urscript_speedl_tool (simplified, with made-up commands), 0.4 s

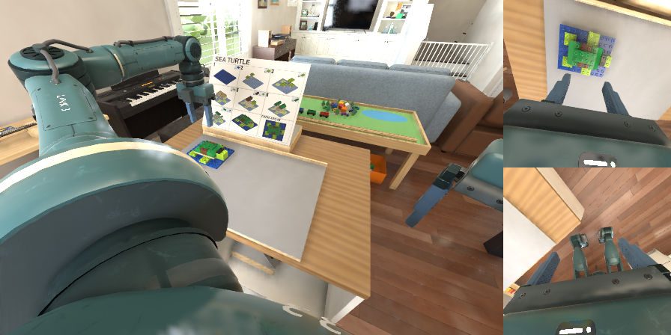R 260 218 107, 0 100 0, 61 0 -79, 110. L -170 295 599, 2 100 0, 89 -2 -46, 60. Base. Head 52 40. Camera 465, 0 64 77, 100 0 0

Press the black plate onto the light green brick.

right: speedl(in_tool([0.000, 0.000, 0.000, 0.00, 0.00, 0.00]), a=5)
right: rq_move(0)
left: speedl(in_tool([-0.009, -0.018, -0.025, 0.00, 0.00, 0.00]), a=5)
left: rq_move(117)
set_base([0.000, 0.000, 0.000])
set_head([0.00, 0.00])
